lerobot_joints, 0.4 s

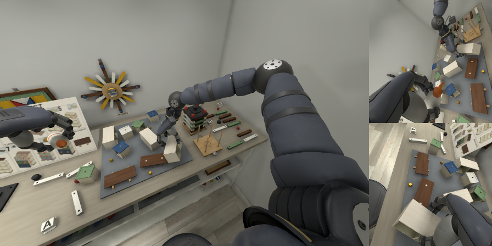R joints 110 37 -125 97 116 -50 -14, 501 -142 108, -26 -23 -94, 42 85 -32, 53, tips 15 12 124, 23 80 125, 6 80 125, -10 42 56, -22 41 51. L joints 99 65 -72 125 89 -67 6, 471 180 323, 28 6 -96, -57 81 -12, 29, tips 15 -24 124, 24 -68 125, 7 -68 124, -10 -43 56, -22 -42 51. Torso joints 702. Base. Head -26 42. Camera 127 -36 581, 67 -32 -66, -43 -90 0
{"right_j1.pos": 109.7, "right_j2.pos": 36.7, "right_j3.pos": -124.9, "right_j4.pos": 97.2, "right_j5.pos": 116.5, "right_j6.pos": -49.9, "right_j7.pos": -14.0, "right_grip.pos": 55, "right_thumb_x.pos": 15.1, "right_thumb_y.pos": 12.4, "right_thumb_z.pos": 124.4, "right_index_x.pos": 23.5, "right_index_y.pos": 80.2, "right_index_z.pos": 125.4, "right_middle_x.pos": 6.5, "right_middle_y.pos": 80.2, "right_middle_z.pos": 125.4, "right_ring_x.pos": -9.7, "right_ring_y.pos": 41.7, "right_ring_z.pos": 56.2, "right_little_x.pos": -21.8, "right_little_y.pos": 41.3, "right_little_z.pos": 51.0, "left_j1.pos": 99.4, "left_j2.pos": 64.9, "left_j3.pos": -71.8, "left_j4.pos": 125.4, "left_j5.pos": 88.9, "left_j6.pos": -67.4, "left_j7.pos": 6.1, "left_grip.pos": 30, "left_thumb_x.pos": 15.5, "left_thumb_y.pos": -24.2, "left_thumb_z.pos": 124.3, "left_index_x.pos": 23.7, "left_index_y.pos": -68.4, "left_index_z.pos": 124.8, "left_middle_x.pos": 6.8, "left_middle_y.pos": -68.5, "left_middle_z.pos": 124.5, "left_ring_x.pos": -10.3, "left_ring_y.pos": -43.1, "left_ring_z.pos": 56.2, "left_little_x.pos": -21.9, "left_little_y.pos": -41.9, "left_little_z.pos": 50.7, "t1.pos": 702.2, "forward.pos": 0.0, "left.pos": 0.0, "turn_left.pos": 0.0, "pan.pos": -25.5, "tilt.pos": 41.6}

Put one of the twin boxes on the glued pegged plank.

{"right_j1.pos": 112.3, "right_j2.pos": 28.5, "right_j3.pos": -125.0, "right_j4.pos": 99.0, "right_j5.pos": 103.2, "right_j6.pos": -53.9, "right_j7.pos": 23.6, "right_grip.pos": 40, "right_thumb_x.pos": 16.1, "right_thumb_y.pos": 30.8, "right_thumb_z.pos": 122.1, "right_index_x.pos": 22.6, "right_index_y.pos": 70.8, "right_index_z.pos": 124.5, "right_middle_x.pos": 6.3, "right_middle_y.pos": 70.8, "right_middle_z.pos": 123.5, "right_ring_x.pos": -10.3, "right_ring_y.pos": 42.6, "right_ring_z.pos": 55.7, "right_little_x.pos": -21.6, "right_little_y.pos": 41.8, "right_little_z.pos": 51.0, "left_j1.pos": 100.8, "left_j2.pos": 65.2, "left_j3.pos": -73.5, "left_j4.pos": 125.4, "left_j5.pos": 89.2, "left_j6.pos": -66.7, "left_j7.pos": 6.1, "left_grip.pos": 15, "left_thumb_x.pos": 16.6, "left_thumb_y.pos": -44.7, "left_thumb_z.pos": 119.0, "left_index_x.pos": 22.8, "left_index_y.pos": -57.8, "left_index_z.pos": 122.3, "left_middle_x.pos": 5.5, "left_middle_y.pos": -58.8, "left_middle_z.pos": 121.2, "left_ring_x.pos": -10.5, "left_ring_y.pos": -43.4, "left_ring_z.pos": 56.1, "left_little_x.pos": -21.4, "left_little_y.pos": -41.4, "left_little_z.pos": 51.6, "t1.pos": 702.6, "forward.pos": 0.1, "left.pos": 0.0, "turn_left.pos": 0.0, "pan.pos": -25.6, "tilt.pos": 41.6}
